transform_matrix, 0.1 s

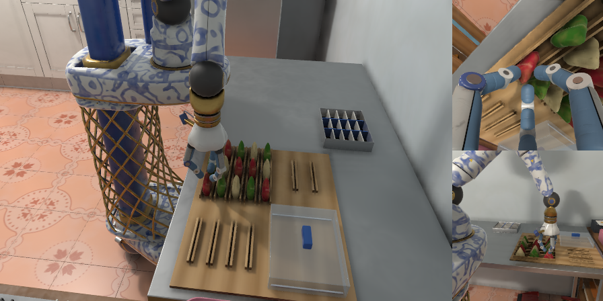R 231 -385 65, 0 -1 -100, 94 34 -1, 20, tips 0 -18 146, 16 9 146, -15 9 146. Base. Camera 354 -1044 629, -10 80 -60, 99 13 2
matrix: -0.338 0.941 -0.003 0.231 0.941 0.338 -0.007 -0.385 -0.005 -0.005 -1.000 0.065; gripper: 0.020; thumb: 0.000 -0.018 0.146; index: 0.016 0.009 0.146; middle: -0.015 0.009 0.146
base: 0.000 0.000 0.000

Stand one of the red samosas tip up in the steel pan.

matrix: -0.338 0.941 -0.002 0.231 0.941 0.338 -0.008 -0.385 -0.007 -0.005 -1.000 0.059; gripper: 0.012; thumb: 0.000 -0.014 0.146; index: 0.012 0.007 0.146; middle: -0.012 0.007 0.146
